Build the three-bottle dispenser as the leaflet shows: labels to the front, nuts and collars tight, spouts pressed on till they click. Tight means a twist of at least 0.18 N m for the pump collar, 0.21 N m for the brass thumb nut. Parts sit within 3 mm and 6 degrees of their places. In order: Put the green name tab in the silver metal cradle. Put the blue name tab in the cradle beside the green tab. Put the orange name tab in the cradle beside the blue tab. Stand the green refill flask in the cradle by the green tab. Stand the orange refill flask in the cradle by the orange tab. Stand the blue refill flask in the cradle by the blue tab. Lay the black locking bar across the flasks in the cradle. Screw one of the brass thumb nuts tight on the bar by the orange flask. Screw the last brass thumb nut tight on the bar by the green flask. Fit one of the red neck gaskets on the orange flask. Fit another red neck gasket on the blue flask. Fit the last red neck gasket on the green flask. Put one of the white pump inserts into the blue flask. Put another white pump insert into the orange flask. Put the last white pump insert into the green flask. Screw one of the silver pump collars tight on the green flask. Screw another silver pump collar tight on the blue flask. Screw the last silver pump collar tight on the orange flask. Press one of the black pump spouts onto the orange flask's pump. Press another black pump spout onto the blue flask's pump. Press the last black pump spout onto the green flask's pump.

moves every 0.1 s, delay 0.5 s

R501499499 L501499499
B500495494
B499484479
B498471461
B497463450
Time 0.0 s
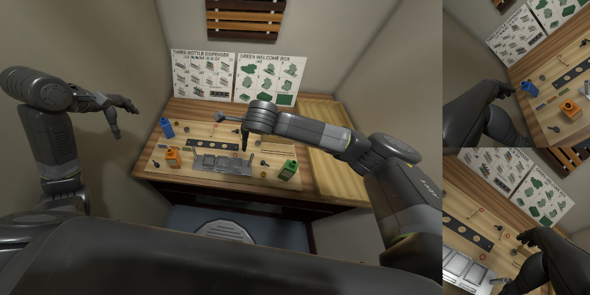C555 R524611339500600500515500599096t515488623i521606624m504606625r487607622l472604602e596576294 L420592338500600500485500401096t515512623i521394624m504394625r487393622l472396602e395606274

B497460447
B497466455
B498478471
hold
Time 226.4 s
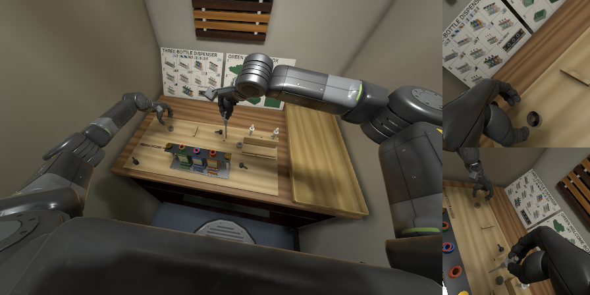C555 R499593348500600500455500589002t516537624i523556626m506552625r490542556l478542551e586550303 L424648399500600500462500408048t515484624i524422625m506422625r490460566l479461559e402586302

R491515494
R499508497
R501501499500499500500
hold
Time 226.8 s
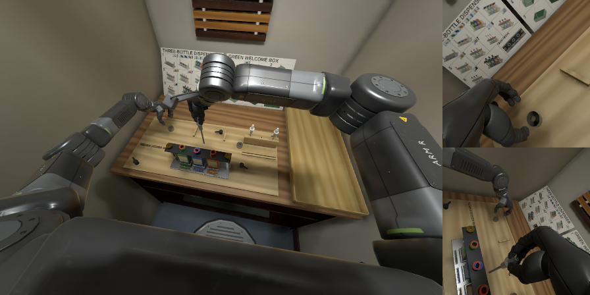C555 R478593339500600500446500584002t516537624i523556626m506552625r490542556l478542551e570549307 L424648399500600500462500408048t515484624i524422625m506422625r490460566l479461559e402586302

hold
hold
hold
hold
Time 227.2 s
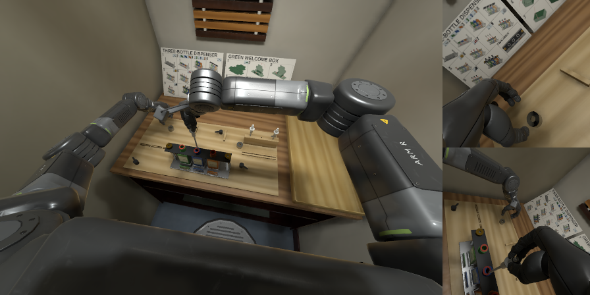C555 R475597338500600500445500583002t516537624i523556626m506552625r490542556l478542551e568552307 L424648399500600500461500408048t515484624i524422625m506422625r490460566l479461559e402586302

R502498499
hold
hold
hold
R501500497502500502500
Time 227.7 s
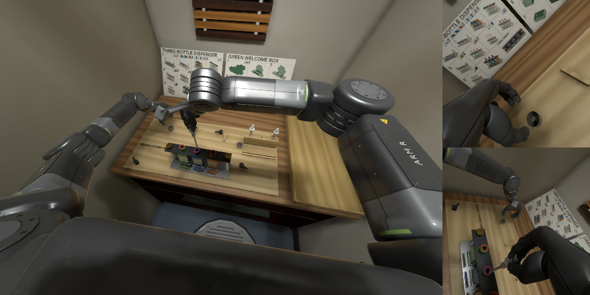C555 R475597338500600500445500583002t516537624i523556626m506552625r490542556l478542551e568552307 L424648399500600500462500408048t515484624i524422625m506422625r490460566l479461559e402586302

R501500496504500504500
R501501496503500504500
R501501497t500514495r499501500
R501503499
R500505499
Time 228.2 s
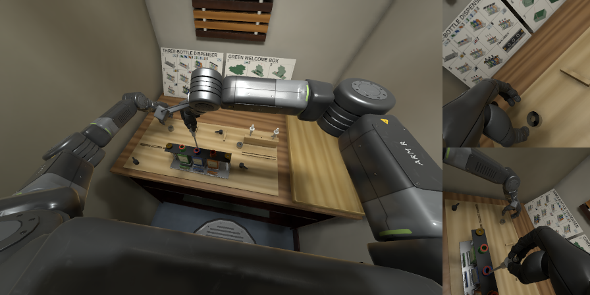C555 R475597338499600501445499583002t516537624i523556626m506552625r490542556l478542551e568552307 L424648399500600500462500408048t515484624i524422625m506422625r490460566l479461559e402586302

R500509499
R501512499
R504513502
R505513505
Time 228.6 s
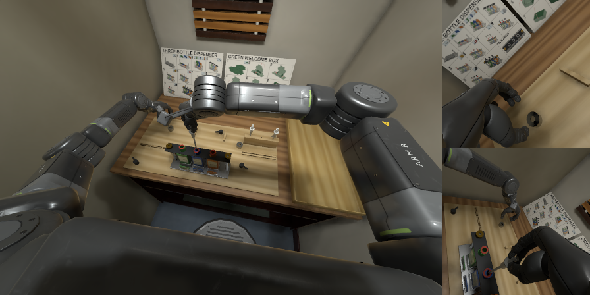C555 R475598337496600503445495583002t515537624i523556626m506552625r490543556l478542551e570553307 L424648399500600500462500408048t515484624i524422625m506422625r490460566l479461559e402586302

R504513504
R502515500
R500521497
R499527495
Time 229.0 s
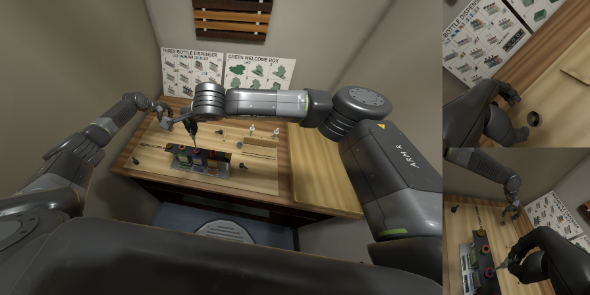C555 R475603337496600503445495583002t515537624i523556626m506552625r490543556l478542551e570556307 L424648399500600500462500408048t515484624i524422625m506422625r490460566l479461559e402586302

R499526496
R500521498
R501513499
R501506498
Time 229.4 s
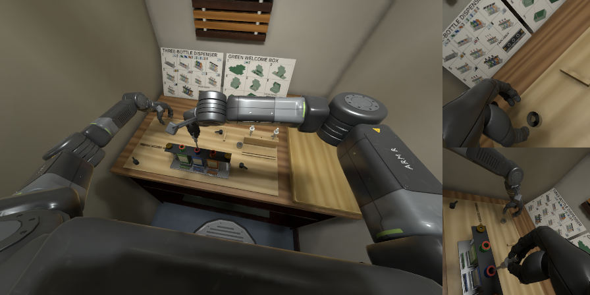C555 R476610339496600503445495583002t515537624i523556626m506552625r490543556l478542551e570560306 L424648399500600500462500408048t515484624i524422625m506422625r490460566l479461559e402586302

R501502498
hold
R501499499
hold
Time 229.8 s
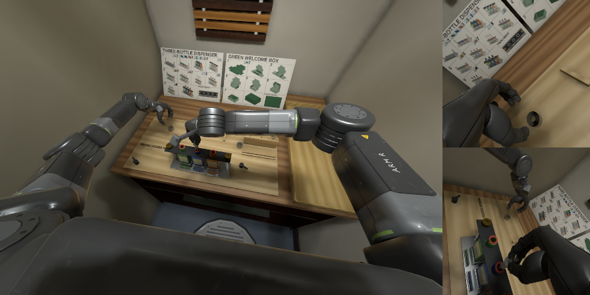C555 R475619338496600503445495583002t515537624i523556626m506552625r490543556l478542551e570565306 L424648399500600500462500408048t515484624i524422625m506422625r490460566l479461559e402586302

hold
R501499499501500500500
hold
R501501498
R501503498t500513496i499490496m499495498
R501505499
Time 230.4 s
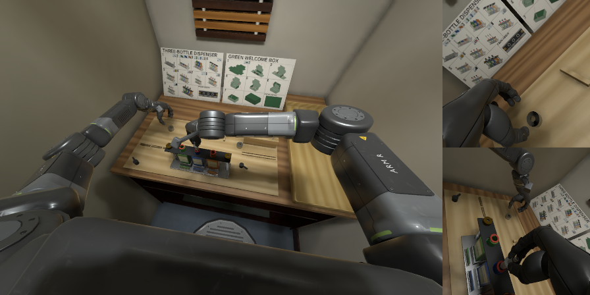C555 R475620338496600503445495583002t515537624i523556626m506552625r490543556l478542551e570566306 L424648399500600500462500408048t515484624i524422625m506422625r490460566l479461559e402586302

R501505499
R501505499
R501505499
R501505500
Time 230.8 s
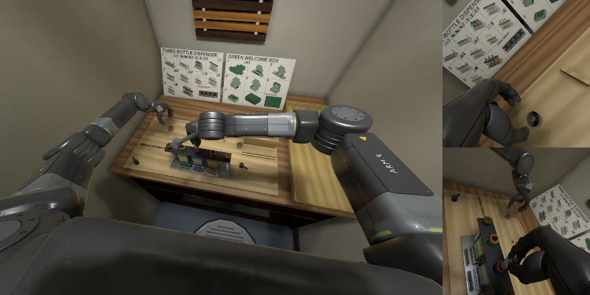C555 R475621338496600504445494583002t515537624i524556626m506553625r490543556l478542551e570566305 L424648399500600500462500408048t515484624i524422625m506422625r490460566l479461559e402586302

R500504500t503513496i497492497
R500504499
R501505498
R501505498
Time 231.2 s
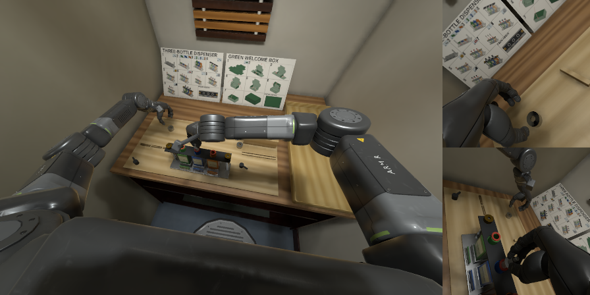C555 R475624338496600504445495583000t514538624i525555625m506552625r490543556l478542551e570568305 L424648399500600500462500408048t515484624i524422625m506422625r490460566l479461559e402586302

R501505499t502509497i498493497m500497499
R501503499t501503499i499497499m500499499
R501502499t500499500i500501500m500501500
Rt500499500i500501500
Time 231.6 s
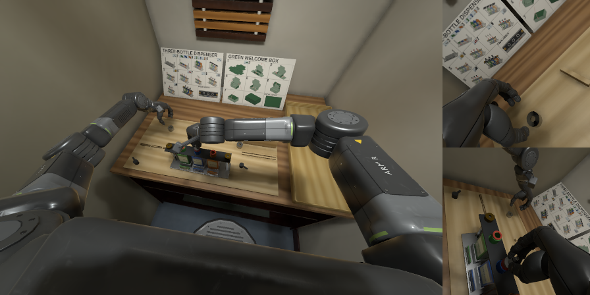C555 R475626338496600504445495583001t514538624i525555626m505552625r490543556l478542551e569569305 L424648399500600500462500408048t515484624i524422625m506422625r490460566l479461559e402586302

Rt500498500i500502500m500502500
Rt500498500i500502500m500503500
Rt500495500i500505500m500509500r500499501l500499501
Rt501491500i499509499m500513500r500498504
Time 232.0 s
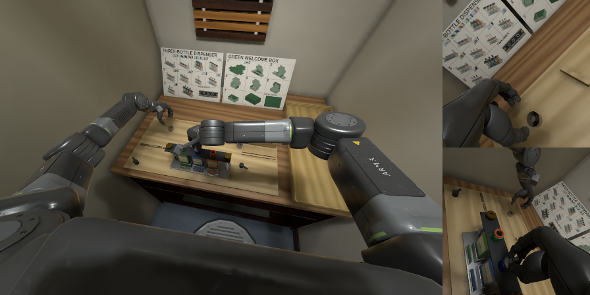C555 R475628338496600504445495583003t514537624i525556626m505552625r490543556l478542551e569570305 L424648399500600500462500408048t515484624i524422625m506422625r490460566l479461559e402586302

Rt501493500i499507500r500499503l501498505
Ri499504500m501505500r500499507l501499504
hold
Rr500499505l500500502
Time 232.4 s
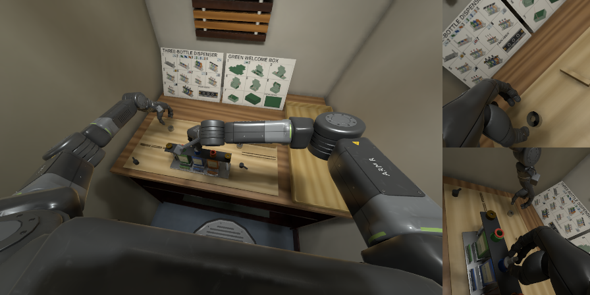C555 R475628338496600504445495583009t514534624i525560626m505557625r490543556l478541551e569570305 L424648399500600500462500408048t515484624i524422625m506422625r490460566l479461559e402586302

R501498499r500500502
R501491499l500500502
R501481499r500500501
R508472503500501500500l501500502
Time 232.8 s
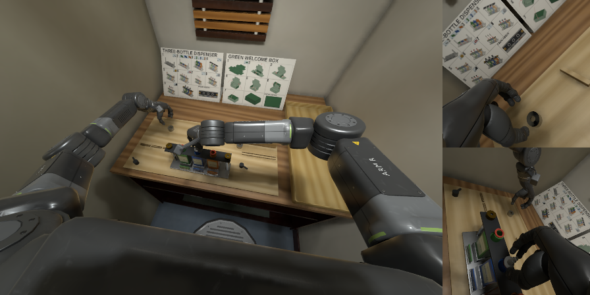C555 R475628338496600504445495583024t515527624i524567626m506566625r490541563l478540556e569570305 L424648399500600500462500408048t515484624i524422625m506422625r490460566l479461559e402586302

R519467509500502499500
R534473517500503499500
R546485525499504500500e534491493
R554499529498505500500e537500489
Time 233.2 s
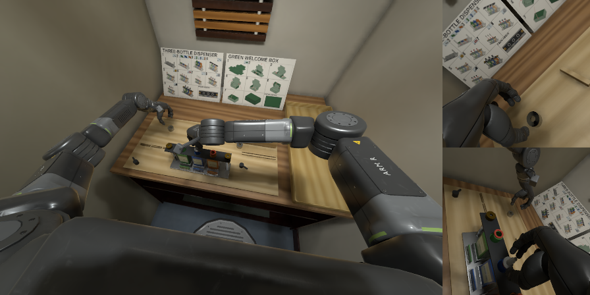C555 R475625338496600504445494583025t515527624i524567626m506566625r490540566l478540558e570568305 L424648399500600500462500408048t515484624i524422625m506422625r490460566l479461559e402586302

R558505531499505499500
R557507531499505499500
R557509531499505499500
R557509531499505499500
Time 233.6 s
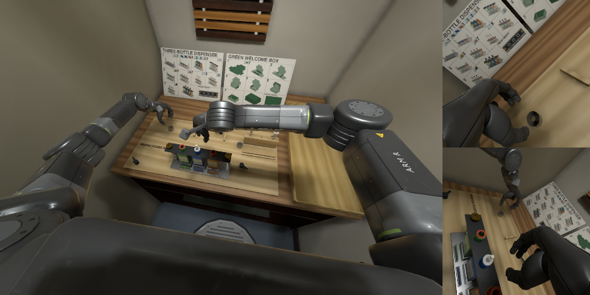C555 R487615345497600504448495585025t515527624i524567626m506566625r490540566l479540559e580561304 L424648399500600500462500408048t515484624i524422625m506422625r490460566l479461559e402586302

R559510531499505499500
R555510530499505499500
R552511528499505499500
R540511521
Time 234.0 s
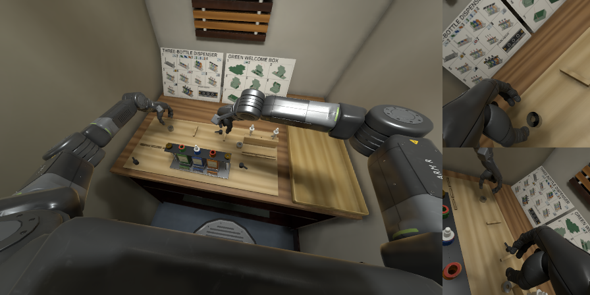C555 R510618358498600502454497589025t515527624i524567626m506566625r490540566l479540559e593561299 L424648399500600500462500408048t515484624i524422625m506422625r490460566l479461559e402586302

R526512513500502500500
R513509506
hold
R501499499
